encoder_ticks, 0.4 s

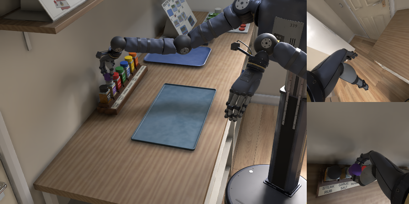R joints 43 41 11 49 -11 -83 58, 516 -722 1031, 0 0 -100, -5 -100 0, 37, tips 15 22 124, 24 74 125, 6 73 125, -11 43 55, -22 42 51. L joints 76 29 -63 107 48 -98 64, 565 84 1205, 0 0 -100, -100 0 0, 96, tips 15 12 123, 21 -106 124, 4 -106 125, -13 -107 122, -28 -104 102. Torso joints 847. Base. Camera 1422 618 1882, -56 -63 -54, -71 70 -7
2539,2512,2169,2603,1922,1109,2713,37,15,22,124,24,74,125,6,73,125,-11,43,55,-22,42,51,2915,2379,1327,3263,2593,929,2775,96,15,12,123,21,-106,124,4,-106,125,-13,-107,122,-28,-104,102,847,0,0,2048

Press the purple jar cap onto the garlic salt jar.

2532,2508,2170,2593,1920,1124,2721,22,18,54,113,22,57,121,6,58,120,-11,43,55,-21,41,51,2915,2379,1327,3263,2593,929,2775,96,15,12,123,21,-106,124,4,-106,125,-13,-107,122,-28,-104,102,847,0,0,2048
